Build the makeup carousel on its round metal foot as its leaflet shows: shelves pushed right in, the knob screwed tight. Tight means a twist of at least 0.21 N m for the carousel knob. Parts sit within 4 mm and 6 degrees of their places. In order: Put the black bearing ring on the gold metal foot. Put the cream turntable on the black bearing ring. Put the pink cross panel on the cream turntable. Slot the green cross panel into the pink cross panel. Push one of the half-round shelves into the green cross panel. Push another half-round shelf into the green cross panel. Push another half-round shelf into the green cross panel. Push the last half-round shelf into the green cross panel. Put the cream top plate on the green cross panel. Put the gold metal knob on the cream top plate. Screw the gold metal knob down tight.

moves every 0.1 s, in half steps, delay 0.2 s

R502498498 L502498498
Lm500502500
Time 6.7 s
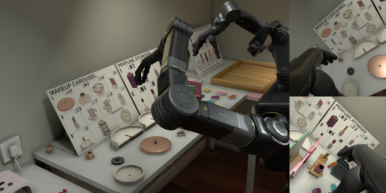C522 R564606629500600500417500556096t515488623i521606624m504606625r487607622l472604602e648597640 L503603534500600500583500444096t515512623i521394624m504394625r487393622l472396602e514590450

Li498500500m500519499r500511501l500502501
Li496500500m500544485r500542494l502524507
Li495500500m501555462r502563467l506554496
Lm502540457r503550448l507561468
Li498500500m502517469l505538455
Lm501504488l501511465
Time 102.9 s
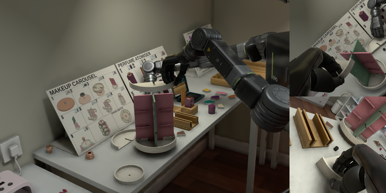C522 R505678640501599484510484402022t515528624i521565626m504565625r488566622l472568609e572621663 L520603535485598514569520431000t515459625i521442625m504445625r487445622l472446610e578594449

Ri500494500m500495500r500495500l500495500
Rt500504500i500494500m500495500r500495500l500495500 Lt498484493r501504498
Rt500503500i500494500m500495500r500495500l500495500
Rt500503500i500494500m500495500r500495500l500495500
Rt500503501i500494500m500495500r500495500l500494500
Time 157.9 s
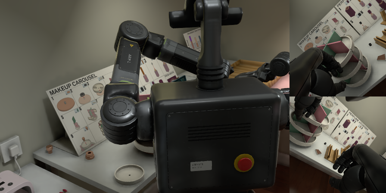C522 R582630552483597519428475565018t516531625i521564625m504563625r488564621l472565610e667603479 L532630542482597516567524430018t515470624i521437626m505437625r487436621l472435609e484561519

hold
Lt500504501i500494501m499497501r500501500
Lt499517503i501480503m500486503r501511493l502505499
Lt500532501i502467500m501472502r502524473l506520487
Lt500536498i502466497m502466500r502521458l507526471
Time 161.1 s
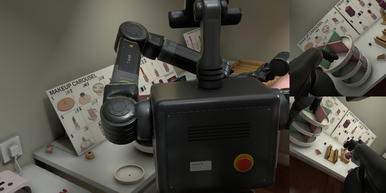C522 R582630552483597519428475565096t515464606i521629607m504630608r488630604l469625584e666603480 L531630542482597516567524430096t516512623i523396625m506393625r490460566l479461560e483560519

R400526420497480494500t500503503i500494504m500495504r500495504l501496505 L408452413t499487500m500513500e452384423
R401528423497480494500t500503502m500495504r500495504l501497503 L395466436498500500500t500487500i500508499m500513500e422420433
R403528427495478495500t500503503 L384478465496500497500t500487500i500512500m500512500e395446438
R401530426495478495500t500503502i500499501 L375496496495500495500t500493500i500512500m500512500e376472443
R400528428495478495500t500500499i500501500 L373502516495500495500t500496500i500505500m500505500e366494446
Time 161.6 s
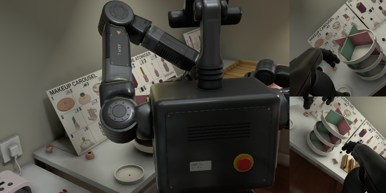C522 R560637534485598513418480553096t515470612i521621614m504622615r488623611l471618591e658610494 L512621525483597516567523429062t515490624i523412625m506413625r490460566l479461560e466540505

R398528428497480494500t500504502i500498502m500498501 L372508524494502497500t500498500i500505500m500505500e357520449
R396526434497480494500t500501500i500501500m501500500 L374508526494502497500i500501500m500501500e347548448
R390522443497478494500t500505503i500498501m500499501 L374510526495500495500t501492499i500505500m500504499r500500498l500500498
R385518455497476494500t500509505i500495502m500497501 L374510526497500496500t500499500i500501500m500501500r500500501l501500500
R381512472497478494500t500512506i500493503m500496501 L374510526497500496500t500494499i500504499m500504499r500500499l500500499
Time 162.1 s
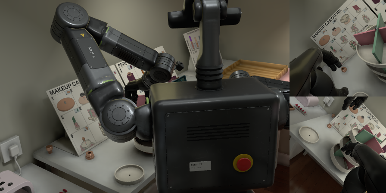C522 R535644517488599507409486538096t515473614i521621615m504620616r488621612l472618591e636620514 L482622529487598512567517428046t515483624i523422625m506423625r490460566l479461559e432546491

R377506486497478494500t500495497i500502499m500502499 L376508526496502497500t500503501i501500500m500500501r500500501l500500501e383600410
R375502496497478494500t500492496 L378508526496502497500t500503500e395618410
R374500504499478494500 L376510526496500497500e413624410
R376500508499480494500t500497498 L376510526497500496500e439608411
R380500510499480496500 L376510526497500496500e457592416
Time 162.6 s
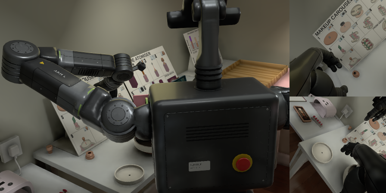C522 R506647512494600502402493521096t515474615i521620615m504621616r488621612l472618591e603621527 L452625535492599508566511426043t515482624i524424625m506424625r490460566l478461559e404571469

R384514509499478496500 L378508526496502497500
R390532508499478496500e395480498 L378508526496502497500
R421566506499482496500e428478499 L378510526496502497500
R457592506500488498500e462498495 L380514525497500496500
R487604504500492500500 L386530525497500496500
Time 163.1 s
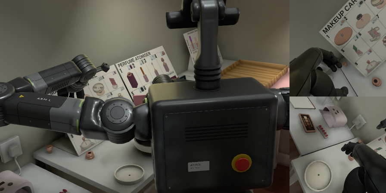C522 R478651514499600500400499503096t515473614i521620615m504621616r488621612l472618591e577616529 L422628542495600504566506425044t515483624i524424625m506424626r490460566l478461559e397587453

R502590502 L400548525497502496500
R504556501 L429576521
R504524501 L455596522
L471596535500500500500
Re498498500 L469586552e507494555
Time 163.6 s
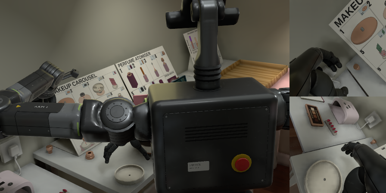C522 R474671515500600500400500498096t515473614i521620615m504621616r488621612l472618591e576623527 L398640547499600500565501424044t515483624i524424625m506424626r490460566l478461559e397591451

L465570566
L465564568
L472560559
R502498498 L484558544
L495540526
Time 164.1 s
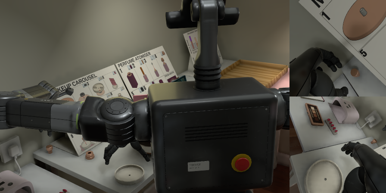C522 R474671515500600500400500498096t515473614i521620615m504621616r488621612l472618591e576623527 L388659560499600499566500424044t515483624i524424625m506424626r490460566l478461559e400590466

L503516510
hold
hold
hold
hold
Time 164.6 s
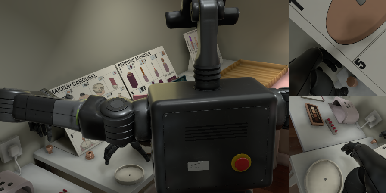C522 R474671515500600500400500498096t515473614i521620615m504621616r488621612l472618591e577623527 L387666564499600500566500424044t515483624i524424625m506424626r490460566l478461559e401591471

hold
R504500501 L506496499
L508494499
hold
hold
hold
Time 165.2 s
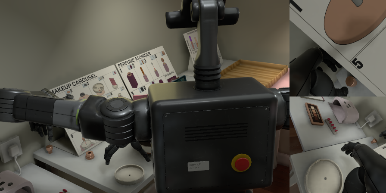C522 R475671515500600500400500498096t515473614i521620615m504621616r488621612l472618591e577623527 L387666565499600500566501424044t515483624i524424625m506424626r490460566l478461559e401591471

R504522499
R506544497
R506552497 L502498498
R504542499
R502534500
R502528498e496524487
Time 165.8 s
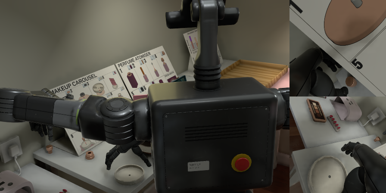C522 R475679515500600500400500498096t515473614i521620615m504621616r488621612l472618591e577627525 L387666565499600500566501424044t515483624i524424625m506424626r490460566l478461559e401591471

R502516498e495518489 Le498508498
Re495512493
hold
hold
hold
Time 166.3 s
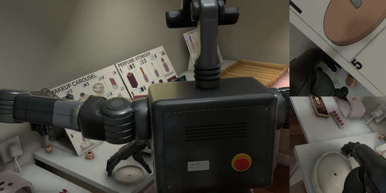C522 R475684515500600500400500498096t515473614i521620615m504621616r488621612l472618591e578631523 L387666565499600500566500425044t515483624i524424625m506424626r490460566l478461559e401592471

Rt500504503i500495503m500495503r500495504l500496503
Rt500505503
Ri500496503m500495503r500495504l500497503
Ri500497502m500496503r500494504l500498503
Rt500501501i500497502m500496503r500494503l500497503
Rt500502501i500496503m500496503r500493503l500495504
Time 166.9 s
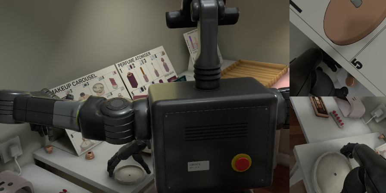C522 R475684515500600500400500498096t515477617i521616618m504616619r488616617l472615594e578631523 L387666565499600500566501424044t515483624i524424625m506424626r490460566l478461559e401592471

Rt500503502m500495503r500494503l500495504
Rt500504502i500496503m500495503l500492505
Rt500503502i500494503m500495503r500496501l500493504
Rt500504503i500493504m500495502r500495500
R502500498t500504503i500493503m500494501r500495500l500500501
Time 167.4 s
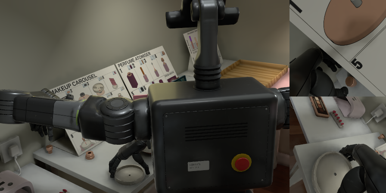C522 R475684515500600500400500498096t515482619i521611622m504610624r488607622l472605602e578631523 L387666565499600500566501424044t515483624i524424625m506424626r490460566l478461559e401592471

Rt500500499i500499500m500494500r500495500
Rt501501499m500495500r500495500
Rt501509503i500497501m500500501r499499500l500497502
Rt500516506i500495502m500500501
R502502498500500498500t500521507i500492503m500498501
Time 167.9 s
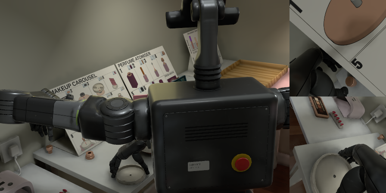C522 R475684515499600500400499498096t515480619i521607624m504603625r488599621l472601604e578631523 L387666565499600500566501424044t515483624i524424625m506424626r490460566l478461559e401592471

R502498498t500521506i500491503m500497500
R502492498m500496500
R502482498i499490503m500495500
R500468498t500518505
R500458498
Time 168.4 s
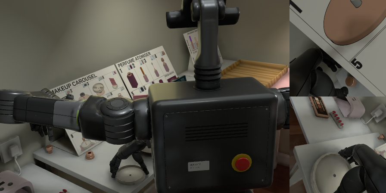C522 R475683515500600500400500498096t515484622i522608623m504605625r487600621l472600605e577630524 L387666565499600500566500424044t515483624i524424625m506424626r490460566l478461559e401592471

R502454498
R502460498
hold
R502492498
hold
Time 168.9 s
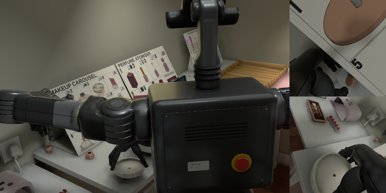C522 R475674515500600500400500498096t515484622i521608623m504605625r487601621l472600605e577626525 L387666565499600500566501424044t515483624i524424625m506424626r490460566l478461559e401592471

hold
L502522498
L502544498500500498500
L503554496
L502544498
L502534498
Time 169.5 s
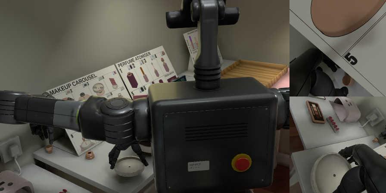C522 R475674515500600500400500498096t515484622i521608623m504605625r487601621l472600605e577626525 L387673565500600500566500424044t515483624i524424625m506424626r490460566l478461559e401594473

Rt499517504i499489503r501499500 L502528498
L503516496
Rm500494501r501497501 L502506498
hold
hold
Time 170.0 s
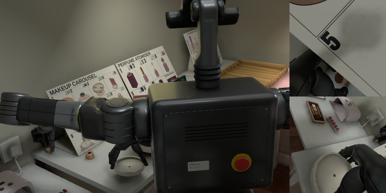C522 R475674515500600500400500498096t514484621i521607623m504605625r488600621l472600605e577626525 L388680565500600500566500424044t515483624i524424625m506424626r490460566l478461559e402596474

hold
Rt501517505r500499500 Lt500495500i499505500m500505500
hold
Li500505500m500506500
Lt500496500i500505500m500506500
Li500505500m500506500
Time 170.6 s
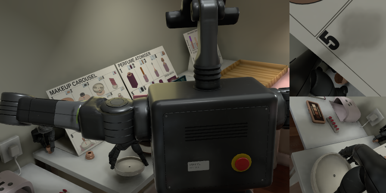C522 R475674515500600500400500498096t515483621i521607624m504605625r487600622l472600605e577626525 L388680565500600500566500424035t515479624i523428625m506429626r490460566l478461559e402596475

Lt500497500i500505500m500506500
Lt500497500i500505500m500506500
Lt500496500i500505500m500506500
Lt500499500i500505500m500501499
Rt499517505 Lt500501500i500505500m500500499
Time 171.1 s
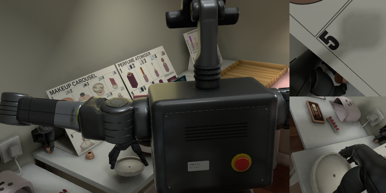C522 R475674515500600500400500498096t515483621i521607624m504605625r487600622l472600605e577626525 L388680565500600500566500424024t515475624i524436625m506437626r490460566l478461559e402596475

Lt500496499i500502499m500504498
Lt501487497i499504498m500507498r500500498l501500498
Lr500500497
Lt501486497i499504499m500506498l501500497
Lt501486497i499505499m500507498r500500497
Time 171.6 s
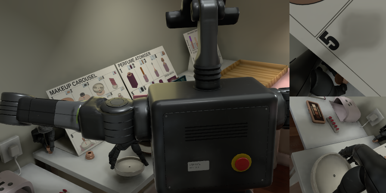C522 R475674515500600500400500498096t514483621i521607624m504605625r487600622l472600605e577626525 L388680565500600500566500424021t515474624i524438625m506439625r490460565l479461558e402596475

Li499506498m500507497r500500497l501500498
Lr500500497l500500498
Lm499508497r500500497l500500498
Lt501485496l500500498
R502490498 L502494498i499506498r500499497l500499498
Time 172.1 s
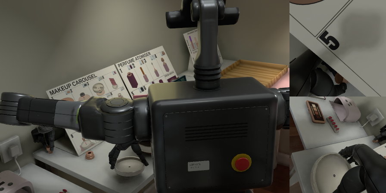C522 R475674515500600500400500498096t514483621i521607624m504605625r487600622l472600605e577626525 L388680565500600500566500424020t516474624i524438625m507439625r490460561l479461555e402596475

R502452498500498500500 L502486498t501484496i499507498m500508497l500499498
R500410498e491446519 L502474498
R500380498502496500500e490408527 L503456496r500499499l500499499e495482489
R502378498e490384527 L503440494
R502376498500496500500e491378521 L506426483
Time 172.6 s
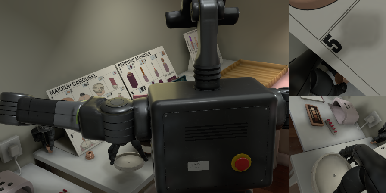C522 R475664515500600500400500497096t514483621i521607624m504605625r487600622l472600605e577617528 L388677565500600500565500424020t516473624i524438625m506439626r490459557l478460552e402595473

R502378498t500516505i501490504m501494501r499499500e492376513 L510418467r499499499l500499499
R502378498500496500500e494376503 L516416456
R502378502e495370493 L517414450t501483496m500510496r499499499
R504382517500496500500e500386488 L519414450t501482495i498508498
R505390537500496500500e502404484 L516420452e493506463
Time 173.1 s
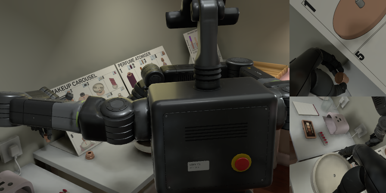C522 R475635515500600501400500494096t514483621i522607624m505605625r487600622l472600605e576587531 L389660559500600500566500425020t516473624i524438625m506439626r490458556l478458551e398591461

R510412566500494500500e502434486 L512446467i499508497m499510495r500499500e495510463
R510432590502492500500e495458489
R514462611502492498500e490494497 L504494497
R513480619502492500500t501516505i498490503e484518502
R513492619502494500500e473530503 L502496500
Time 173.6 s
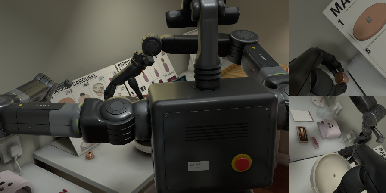C522 R476614529501600502401501490096t514483621i522607624m505605625r486600622l472600605e577573529 L392647551500600500566500424019t516473624i524439625m506440625r490457556l478458551e397593453

R513494617502494500500e460528499
R513494613502492498500e443516490
R512494610502492498500
R510504594
R510512578502496500500
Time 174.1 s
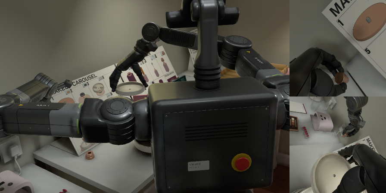C522 R479612557501600502401502483096t515483621i521607624m505605625r486599622l472600605e567578528 L392647551500600500566500424019t516473624i524439625m506440625r490457556l478458551e397592453

R509516552
R507508527
R505502507
hold
hold
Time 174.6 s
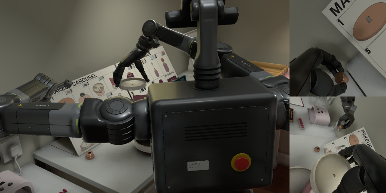C522 R480615572501600502402501481096t515483621i521607624m505605625r486599622l472600605e554580523 L392647551500600500566500425019t516473624i524439625m506440625r490457556l478458551e397592453

R504498497502500500500
hold
hold
Rm499495501r501499500
R503496496
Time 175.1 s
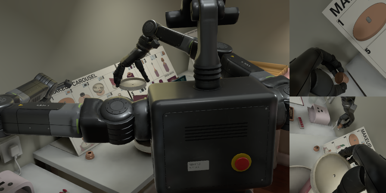C522 R480615572501600504402502481096t515483621i521607624m505605625r486599622l472600605e555580523 L392647551500600500566500425019t516473624i524439625m506440625r490457556l478458551e397592453

L500496498
hold
Rt499515504i500489503m501494500
R506498497
R525500493
R546504488498500500500
